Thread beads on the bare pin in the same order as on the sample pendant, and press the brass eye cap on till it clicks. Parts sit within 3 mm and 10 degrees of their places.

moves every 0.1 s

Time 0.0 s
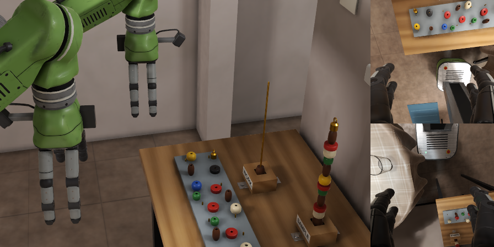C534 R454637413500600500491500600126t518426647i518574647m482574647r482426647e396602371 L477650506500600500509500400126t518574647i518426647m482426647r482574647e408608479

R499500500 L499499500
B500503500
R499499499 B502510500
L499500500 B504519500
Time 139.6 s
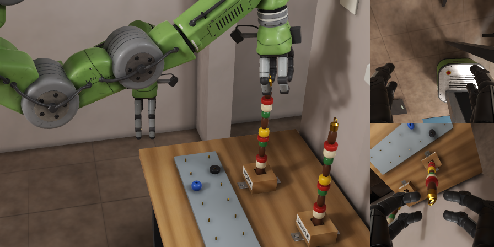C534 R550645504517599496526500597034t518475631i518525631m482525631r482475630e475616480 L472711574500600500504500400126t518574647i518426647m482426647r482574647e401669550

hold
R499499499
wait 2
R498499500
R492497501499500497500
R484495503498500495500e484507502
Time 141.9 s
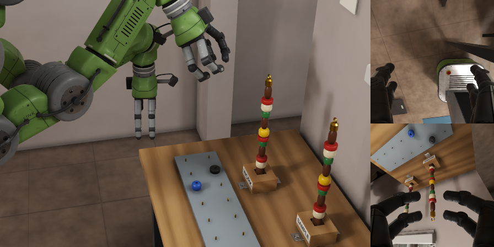C534 R517639513554583486526500597034t518475631i518525631m482525631r482475630e439635481 L472711574500600500504500400126t518574647i518426647m482426647r482574647e401669551

hold
hold
hold
hold
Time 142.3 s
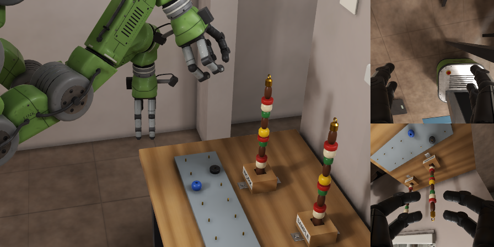C534 R517639513554583486526500597034t518475631i518525631m482525631r482475630e439635481 L472711574500600500504500400126t518574647i518426647m482426647r482574647e401669551

done
